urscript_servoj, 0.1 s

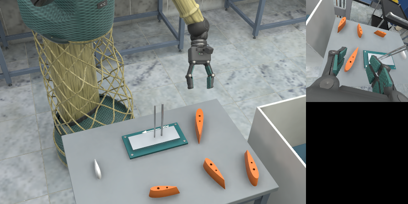R joints 135 -15 19 100 103 45 127, 820 -56 180, 49 -50 -71, -66 -75 7, 66. Torso joints 704. Camera 1422 -1007 1104, -49 55 -68, 74 67 0
servoj([2.3519, -0.2628, 0.3238, 1.7491, 1.7920, 0.7868, 2.2168])
rq_move(105)
set_torso([0.704])

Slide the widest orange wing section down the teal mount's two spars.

servoj([2.2792, -0.2784, 0.3465, 1.7067, 1.6980, 0.9363, 2.4124])
rq_move(112)
